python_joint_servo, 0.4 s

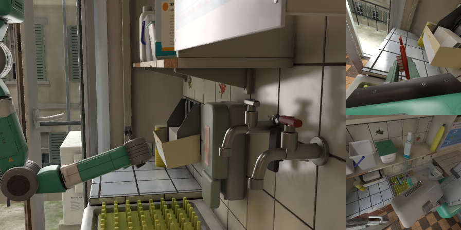R joints 85 6 4 102 71 -97 78, 214 -408 160, 94 2 -33, 18 -87 45, 23. Torso joints 269. Base. Camera -1055 -336 493, 98 -17 -14, -17 -99 0
arm.servo_j([1.491, 0.102, 0.076, 1.787, 1.245, -1.693, 1.367])
arm.gripper.move(0.023)
torso.move(0.269)
base.move(0.000, 0.000, 0.000)

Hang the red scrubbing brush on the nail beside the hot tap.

arm.servo_j([1.550, 0.034, 0.171, 1.843, 1.396, -1.580, 1.471])
arm.gripper.move(0.000)
